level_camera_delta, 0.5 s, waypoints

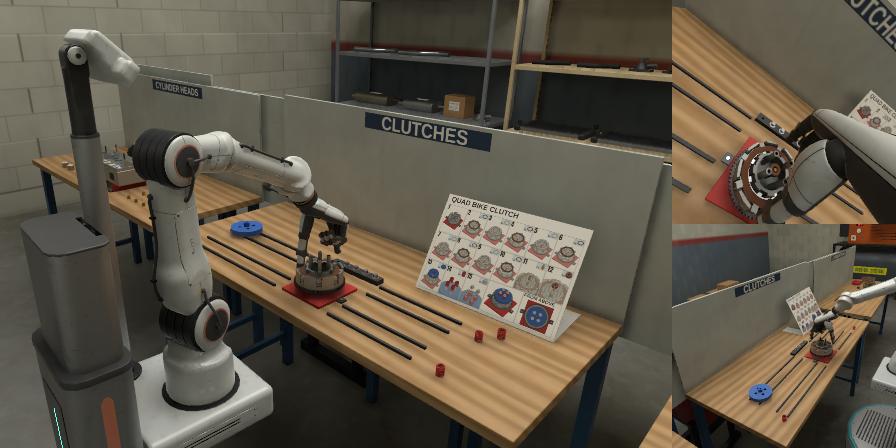R -35 636 1403, -2 100 -3, 70 3 71, 87, tips 21 -8 177, 21 139 178, 9 62 106, -14 57 94, -30 56 84. Base. Camera 755, 1 36 93, 100 -2 0

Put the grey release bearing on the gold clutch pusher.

R500500500500500500480t500514500i500487500m500500500r500500500l501500499 B500500500
